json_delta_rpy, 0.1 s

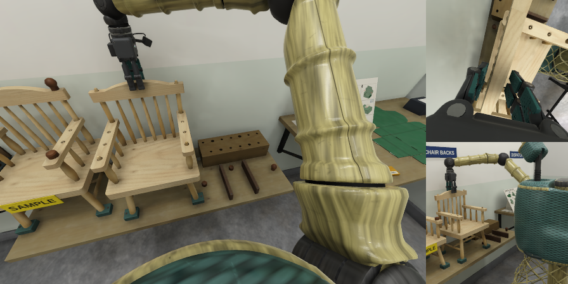R 790 -14 527, -1 1 -100, -99 17 1, 46. Base. Head -24 43. Camera 127 -34 778, 67 -29 -68, -40 -92 0

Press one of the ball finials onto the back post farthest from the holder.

{"arm": {"position": {"x": -2.3, "y": -4.5, "z": 18.4}}}
